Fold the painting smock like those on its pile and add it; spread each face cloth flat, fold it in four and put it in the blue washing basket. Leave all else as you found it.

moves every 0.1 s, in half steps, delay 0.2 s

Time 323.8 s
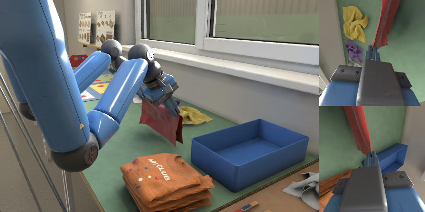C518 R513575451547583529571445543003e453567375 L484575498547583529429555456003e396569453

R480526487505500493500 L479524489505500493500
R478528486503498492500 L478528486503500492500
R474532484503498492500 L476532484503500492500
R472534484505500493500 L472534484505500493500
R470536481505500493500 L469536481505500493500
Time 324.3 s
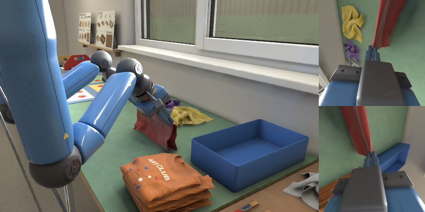C518 R507582447552579532567439542003e446569364 L478582495553579532433562459003e382569447

R469538479505500493500 L467538479503500494500
R469538479 L469538481503500496500
R469536481502500498500 L469536481503500496500
R469534481 L469534481
R469532481 L469532481
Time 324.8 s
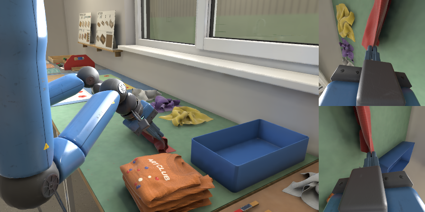C518 R499592442556575535564434539003e440569349 L470592489557575535436566461003e366566441

R469530481 L469530481
R469530481 L469530481
R470526481 L470526481
R472520484 L472522482
R474516484 L474516484500500502500
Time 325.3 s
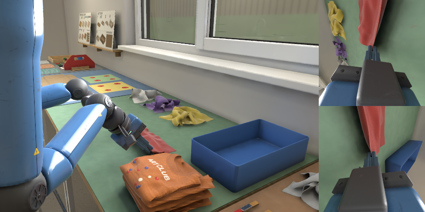C518 R490601437556574536564433539003e438567339 L461601484557574535437567461003e353562437

R476512484498500502500 L474510486
R476508484 L476506486498500502500
R478506486497500504500 L478506486497500504500
R483504489 L483506489
R489502494 L491504493500500502500
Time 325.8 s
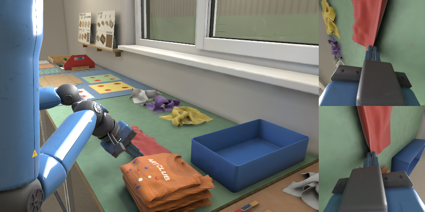C518 R483605432556575535564434540003e439566333 L454605480556575534436566460003e345558436

R494502497500500502500 L496500497
L498500500
hold
hold
R500498500498500502510 L498498498497500504507
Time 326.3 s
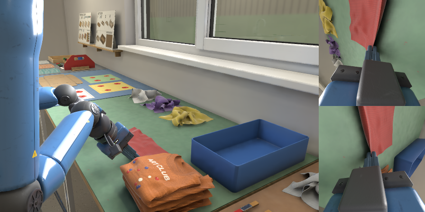C518 R481605431554577534566436540003e440565331 L452605479555576534435564460003e343557437

R498498498495500505518 L498498498495500505517
R496496497495500509500 L498496500495500509500
R496496497492500511519 L496496497492498513527
R494496497492500511500 L493496495492498513500
R491496495492500511500 L491496495492500511500
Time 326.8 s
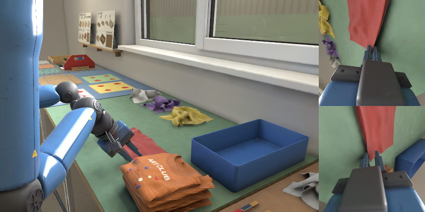C518 R480605430550581531569441542027e439566333 L451605478550581531431559458015e345558436

R487494492495500507500 L487494494495500509500
R483494489495500505500 L481492493497500508500
R481492489495500505500 L479492493497500506500
R483490491497502508500 L483492495495500505500
R490490497497504510500 L488490502495500505500
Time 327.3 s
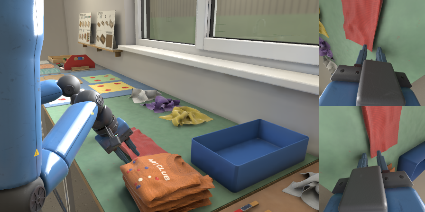C518 R477603428543586526573449546030e439566335 L448603476543586527427550454030e347559436

R495488503498508510500 L491488509497500506500
R497484510502516512500 L492488515497500506500
R496482514504524515500 L491486521495500505500
R494484515504530517500 L488486524497500506500
R494486515503532519500 L486486524497500508503
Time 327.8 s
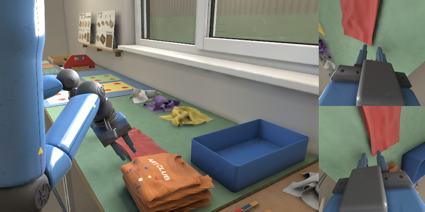C518 R475600429537590522582457538030e440567339 L444600478538589523424545452030e349560433

R493488517505532517500 L486486524497500506500
R495492519506532515503 L486486526497500506500
R495496519504530515500 L488488524497500506500
R496500524502530514506 L488490523497500504500
R502502529502532512500 L490494523497500504500
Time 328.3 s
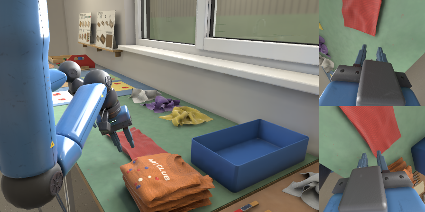C518 R473597434528595517595470509030e441569349 L441597485533592520422539451033e357562429

R505500533504534513508 L494494523497500504500
R505500535504534515500 L494496523497500504500
R506502537502534512503 L496496524499500504500
R508502538502534512500 L499496520
R509502536502534512503 L500498514500500502500
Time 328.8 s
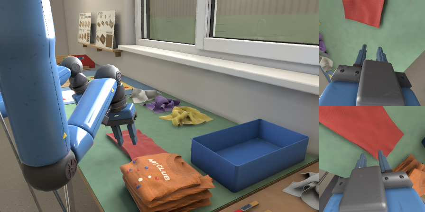C518 R474597442520597512596483478042e444569362 L438595492530594518421535450033e365564429

R507502531500534510500
R506502527501532508500
R504502525501530506500
R505504523501530506500
R505508523501532508500
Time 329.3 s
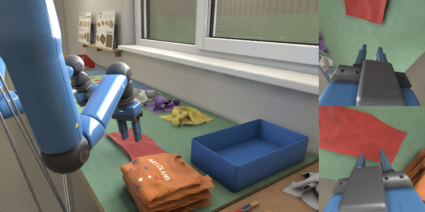C518 R476598451513599508587492451044e448567374 L438595494529594518420534450033e368565430

R505510521501534508500
R505510521499532508500
R503510519499530506500
R504510517499526506500
R502510512499522506500
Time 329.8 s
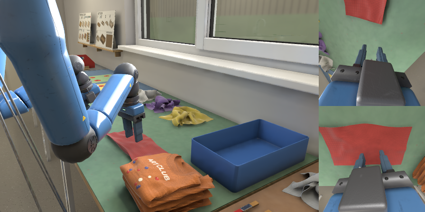C518 R477601458508600504566498425044e450566382 L438595494529594518420534450033e368565430

R502506510501516504500
R501504506502510502500
hold
hold
R500504500498500502500
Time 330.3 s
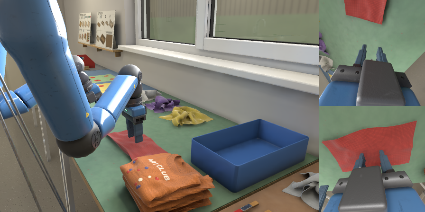C518 R478603460504600503553500415044e452564385 L438595494529594518420534450033e368565430

R498508500
R498512502497500504500
R498516502497500506500
R498514502
R498508502500500502500
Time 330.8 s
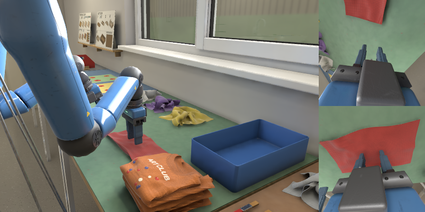C518 R477605461502600501552500415044e452564386 L438595494529594518420534450033e368565430

R498504502
hold
R500500500
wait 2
R500502500
R500504500
hold
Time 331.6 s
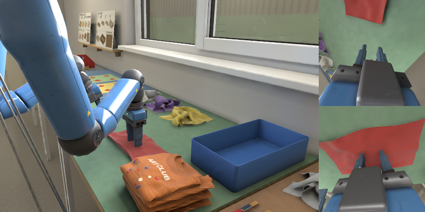C518 R477607461500600500552500415044e452564386 L438595494529594518420534450033e368565430

R500502498500500500491
hold
R500502500
hold
R500502500
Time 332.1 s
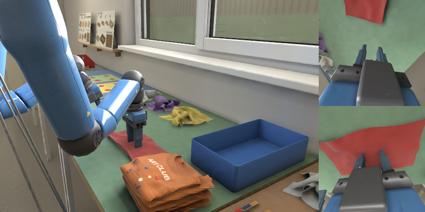C518 R477608461500600500552500415044e452564386 L438595494529594518420534450033e368565430

hold
R500504500500500500490
hold
hold
hold
R500504500498500500490
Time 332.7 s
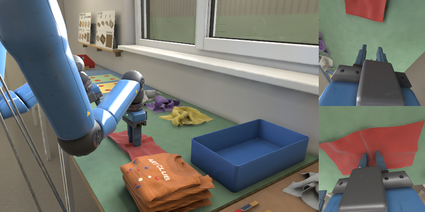C518 R477608461500600500552500415026e452564386 L438595494529594518420534450033e368565430

R500504500500500500490 L500498500
hold
R500506498
R500506498498500500493
hold
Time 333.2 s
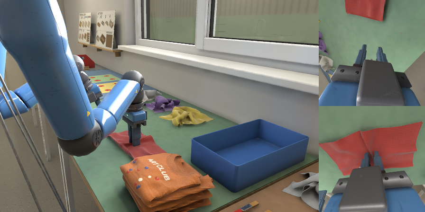C518 R477608461500600500552500415016e452564386 L438595494529594518420534450033e368565430

R500504500500500502495
hold
R500506498
hold
hold
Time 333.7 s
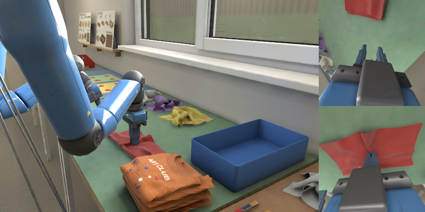C518 R477608461500600500552500415003e453564386 L438594494529594518420534450033e368565430

R500504498
hold
R500506500
L500500500
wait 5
R500504498
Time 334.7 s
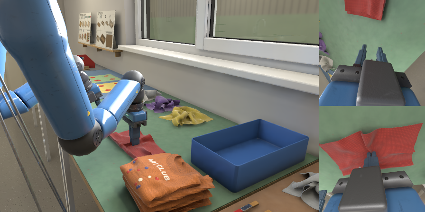C518 R477608461500600500552500415003e453564386 L438595494529594518420534450033e368565430

hold
R500506498
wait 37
R500500500500500498500
R500498500
R500492500501500496500
R500482500503500494500
R500478500503500494500
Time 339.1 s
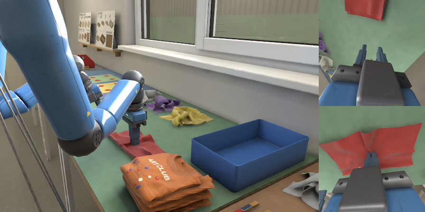C518 R477608461501600501552500415003e452564386 L438595494529594518420534450033e368565430

R500480500503500494500
R500486500
R500490500501498496500
hold
hold
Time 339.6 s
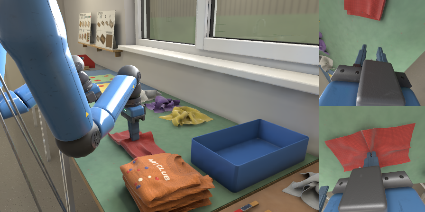C518 R477603461505600503553500415003e451564385 L438595494529594518420534450033e368565430

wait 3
R500500498
hold
hold
R500500500
hold
hold
R500504500500502502500
R500508500499502504500
R500514500497500506500
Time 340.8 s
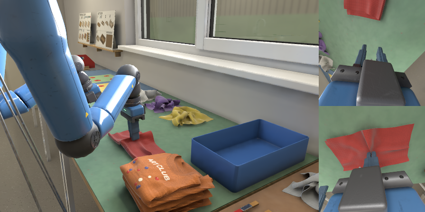C518 R477602461506600503553499415003e451564385 L438595494529594518420534450033e368565430

R500516500497500508500
R498516502497500508500
R500514502497502504505
R500510500
R500506500500500500512
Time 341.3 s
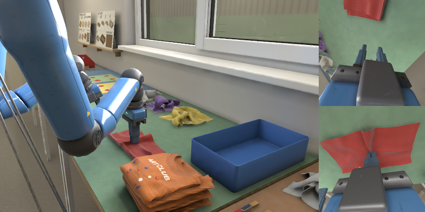C518 R477606461501600501553500415003e452564386 L438595494529594518420534450033e368565430

hold
hold
R500502498
R500502498500500500511
hold
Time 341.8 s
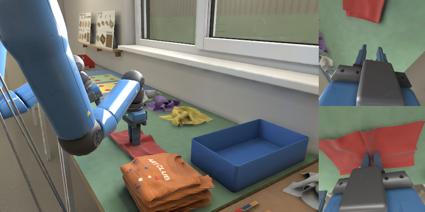C518 R477608461500600500552500415014e452564386 L438595494529594518420534450033e368565430

R500502500500500500510
hold
R500502500500500502511
hold
R500502500500500500503
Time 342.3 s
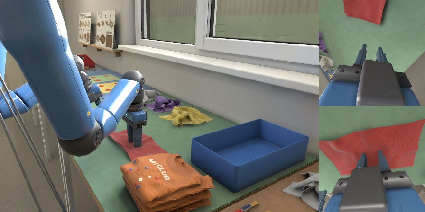C518 R477608461500600500552500415035e452564386 L438595494529594518420534450033e368565430

hold
R500500498500500500509
R500498498
R500496500500500500509
R500494500
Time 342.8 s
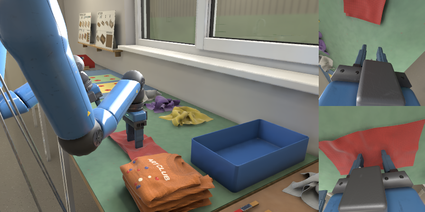C518 R477608461500600500552500415057e453564386 L438595494529594518420534450033e368565430

R500492500500500500514
hold
hold
hold
hold
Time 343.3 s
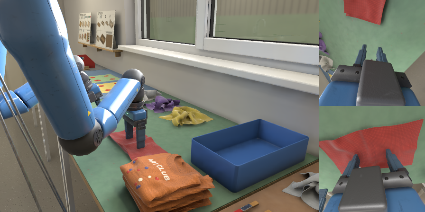C518 R477607461500600500552500415080e453564386 L438595494529594518420534450033e368565430

hold
R497502504
R497504504500498498500
R500502502
R500500500
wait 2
R500502500
R500504500
R500506500
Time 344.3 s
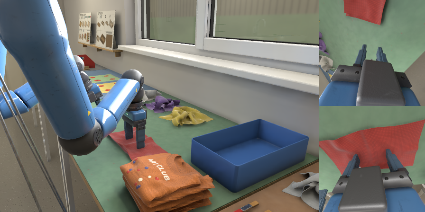C518 R477607462500600500553500415080e452564387 L438595494529594518420534450033e368565430

R500508500
R500508500500500500490
hold
R500506500
hold
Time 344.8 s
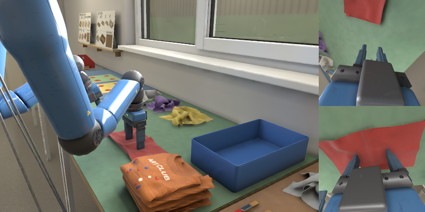C518 R477608462501600501553500415080e452564387 L438594494529594518420534450033e368565430

hold
hold
R500506498498500500490
R500506498498500500490
hold
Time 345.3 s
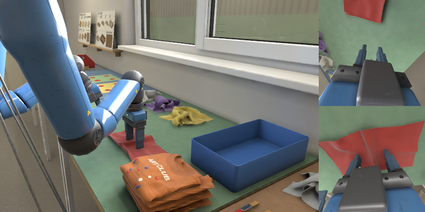C518 R477608462500600500553500415064e452564387 L438595494529594518420534450033e368565430

hold
R500506498500500500492
hold
hold
hold
hold
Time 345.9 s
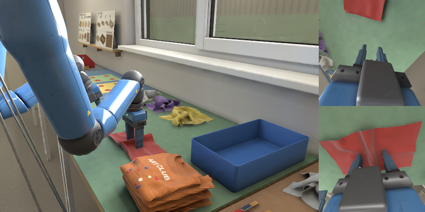C518 R477608462500600501553500415054e452564387 L438595494529594518420534450033e368565430

hold
R498508498498500500490
R498506498498500500490
R500506498
hold
R500506498500500500492
hold
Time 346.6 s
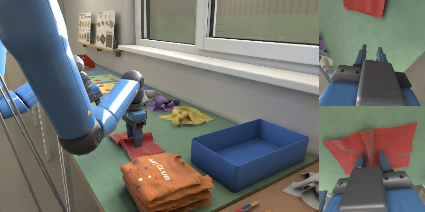C518 R477608462500600500553500415043e453564387 L438595494529594518420534450033e368565430

hold
hold
hold
hold
R500508498500500500490
R500506498500500500490
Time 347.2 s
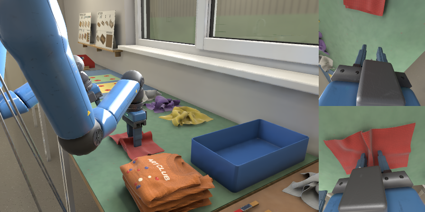C518 R477608462500600500553500415035e452564387 L438595494529594518420534450033e368565430

hold
hold
R498506498498500500491
hold
hold
R500506498
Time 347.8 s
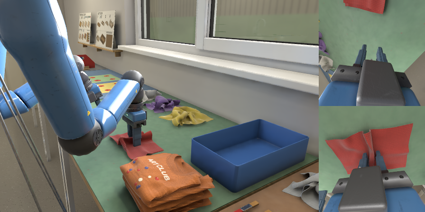C518 R477608462501600500553500415025e452564387 L438595494529594518420534450033e368565430

hold
hold
R500506498500500500492
hold
hold
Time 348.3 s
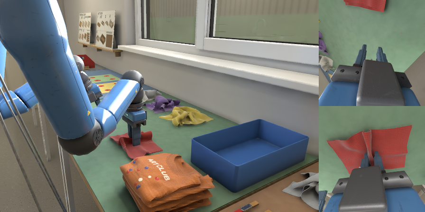C518 R477608462501600500553500415017e452564387 L438595494529594518420534450033e368565430

hold
R500506498498500500495
hold
hold
hold
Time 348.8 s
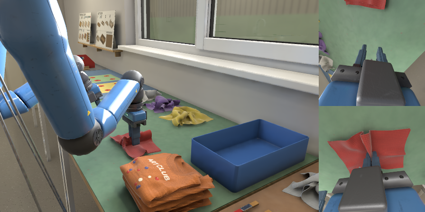C518 R477608462501600500553500415007e452564387 L438595494529594518420534450033e368565430

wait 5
R500498500
R500494500502500498500
R500486500505500495500
R502478500505500493500
R502470500505500493500
R502468500505500491500
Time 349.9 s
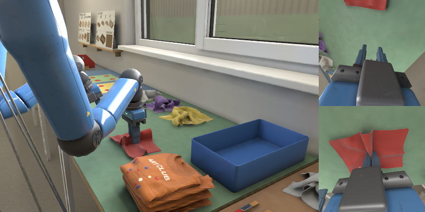C518 R477606462503600502553500415007e452564386 L438595494529594518420534450033e368565430

R504468503505502491500
R504468503505500491500
R506468503505498491500
R506468501506496489500
R508468501506494489500
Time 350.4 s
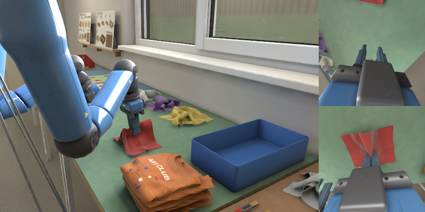C518 R478597462512599507553500415007e451564385 L438595494529594518420534450033e368565430

R512468504506492489500
R514466504504488486500
R514466504504486486500
R516468502502486486500
R518470503502484488500
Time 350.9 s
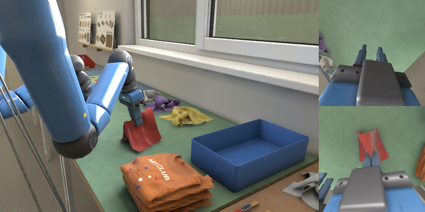C518 R481588463522597514560498420007e450565384 L438595494529594518420534450033e368565430

R520472503502482488500
R522472503500482488500
R524472502496478487500
R526474500494474485500
R528474500494472485500
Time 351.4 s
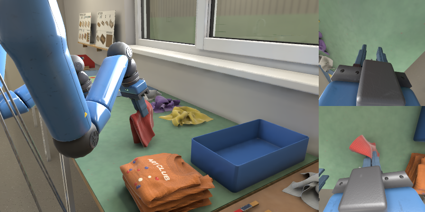C518 R486580464530593519572491431007e450564385 L438595494529594518420534450033e368565430

R530474501494470485500
R535476499492468485500
R537476498490468484500
R535478497490468484500
R535480499490468484500
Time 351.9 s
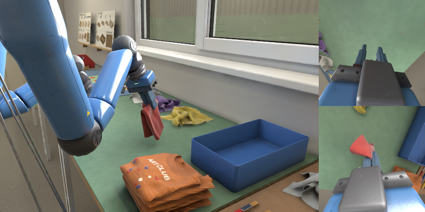C518 R495573464538590523586476455007e452564386 L438595494529594518420534450033e368565430

R535484499490470486500
R535486497490472486500
R535486495488472486500
R539486496488472486500
R541488496486470486500
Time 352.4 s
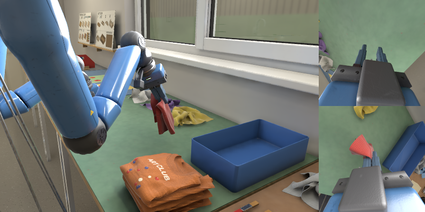C518 R505568463543587526590460484007e455563387 L438595494529594518420534450033e368565430

R543490494484468485500
R545490495486468486500
R547490495486470484500
R546492493486472484500
R541492494488474486500
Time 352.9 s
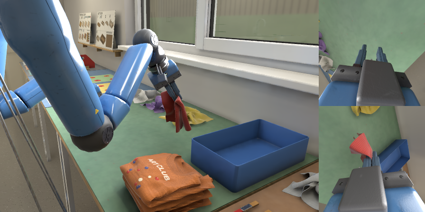C518 R517565462546584528584448516007e459562388 L438595494529594518420534450033e368565430

R535492495490476488500
R529494496492480489500
R521496495493486491500
R513498496497492495500
R506498499498496498500
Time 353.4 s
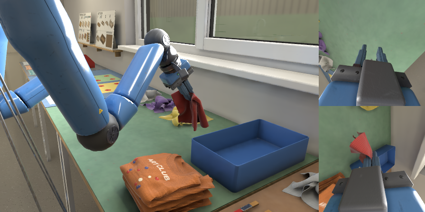C518 R527563460550581530571442540007e462562388 L438595494529594518420534450033e368565430

hold
hold
hold
hold
hold
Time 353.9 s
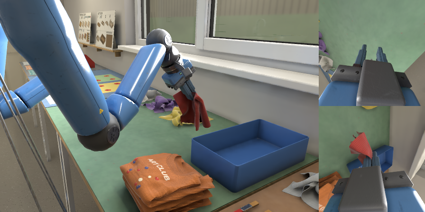C518 R528563460550581530569441542007e463561388 L438595494529594518420534450033e368565430

hold
hold
hold
hold
hold
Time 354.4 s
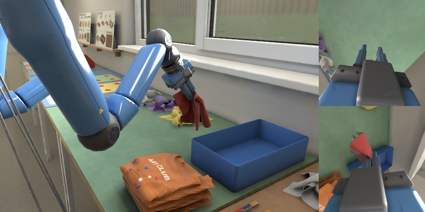C518 R528563460550581530569441542007e463561388 L438595494529594518420534450033e368565430

hold
hold
hold
R511496494
R526492486
R544486478502498498500
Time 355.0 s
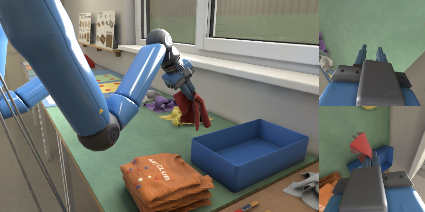C518 R528563460550581530569441542007e463562388 L438595494529594518420534450033e368565430

R559480471
R570478464502500498500
R576480463503500496500
R576484465
R571488470
